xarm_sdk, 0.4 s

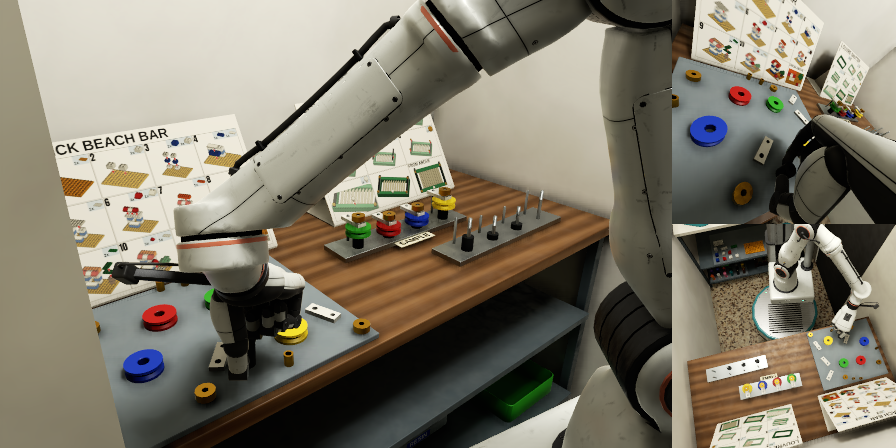R 431 318 852, -1 2 -100, 86 -51 -2, 6, tips 25 47 154, 25 86 156, 9 63 90, -14 58 81, -31 59 73. Base. Camera -155 471 1330, 81 -41 -41, -45 -89 -1
arm.set_servo_cartesian([430.9, 318.3, 851.9, -179.0, -0.6, 59.3])
arm.set_gripper_position(39)
arm.move_thumb(24.6, 46.6, 153.7)
arm.move_index(25.1, 85.6, 156.4)
arm.move_middle(8.8, 62.6, 90.5)
arm.move_ring(-14.4, 58.5, 80.9)
arm.move_little(-30.8, 59.0, 73.1)
base.move(0.0, 0.0, 0.0)

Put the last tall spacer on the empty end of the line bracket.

arm.set_servo_cartesian([444.3, 266.5, 912.7, -179.1, -0.5, 57.2])
arm.set_gripper_position(0)
arm.move_thumb(25.1, 52.0, 152.0)
arm.move_index(26.3, 78.7, 153.3)
arm.move_middle(8.8, 63.6, 88.8)
arm.move_ring(-14.7, 61.0, 79.3)
arm.move_little(-30.4, 59.3, 72.4)
base.move(-0.1, -0.2, 0.0)
